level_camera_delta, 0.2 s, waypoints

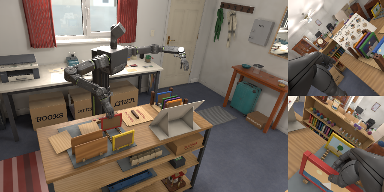R -166 924 1317, 14 98 10, 54 1 -84, 10, tips 13 27 105, 18 49 105, 4 50 105, -11 49 103, -23 48 92. L 471 763 2008, 6 98 -20, -24 21 95, 81, tips 13 10 103, 18 -89 104, 3 -90 105, -11 -90 102, -24 -88 86. Base. Camera 1079, 4 48 87, 100 -9 0

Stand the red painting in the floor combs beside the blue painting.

R519445519500500500490t502516494i500495498m500498499r501498499l500498500 L500500501500500500500 B500500500
